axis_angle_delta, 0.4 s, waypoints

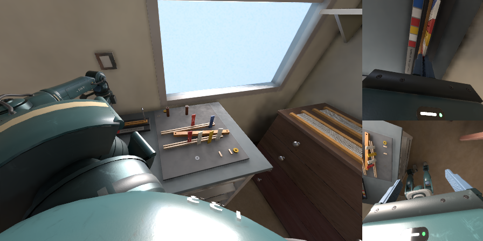R 390 -146 472, 0 0 -100, 0 -100 0, 110. L 164 707 119, -2 1 -100, 51 86 0, 3. Base. Head 47 42. Camera 86 61 549, 51 54 -67, 73 -68 0

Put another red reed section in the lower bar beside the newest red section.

right position: 0.0 0.0 0.0
left position: 0.0 0.0 -0.1; gripper: 1.6
base: 0.0 0.0 0.0
